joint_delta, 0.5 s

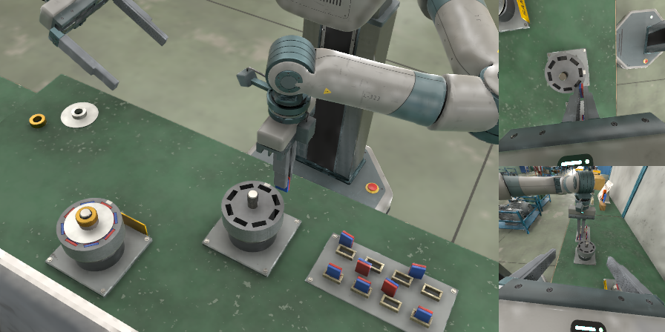R joints 68 34 -33 93 -70 88 -32, 628 -99 319, -4 86 -51, 100 1 -5, 128. L joints 89 39 -77 103 91 -102 -22, 603 201 158, 0 0 -100, -100 -7 0, 9. Torso joints 683. Camera 1182 503 936, -55 -36 -75, -55 84 0

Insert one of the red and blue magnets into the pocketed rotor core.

R503499501499501502502500 L522461456494510536533491 T497
